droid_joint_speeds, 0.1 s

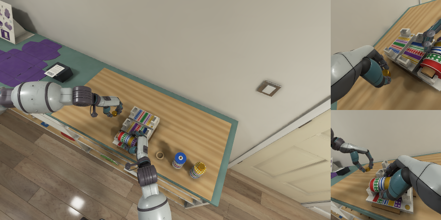R joints 21 28 -29 125 29 -39 52, 568 40 80, 15 79 -59, 97 1 26, 52, tips 21 21 153, 30 93 155, 6 93 155. L joints 85 61 -79 117 54 -55 37, 666 208 107, 1 0 -100, -90 43 0, 25, tips 21 -35 153, 30 -80 155, 6 -80 155. Torso joints 509. Base. Camera 280 -222 944, 55 16 -82, 42 -90 10

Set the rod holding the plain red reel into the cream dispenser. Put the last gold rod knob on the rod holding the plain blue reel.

[-0.06, 0.02, 0.00, -0.09, 0.12, 0.26, -0.03, 0.69, 0.000, 0.000, 0.000, 0.000, 0.000, 0.000, 0.000, 0.000, 0.000, 0.00, 0.00, 0.00, 0.00, 0.00, -0.01, 0.01, 0.92, 0.000, 0.000, 0.000, -0.009, -0.012, -0.001, 0.000, 0.000, 0.000, 0.000, 0.000, 0.000, 0.00]
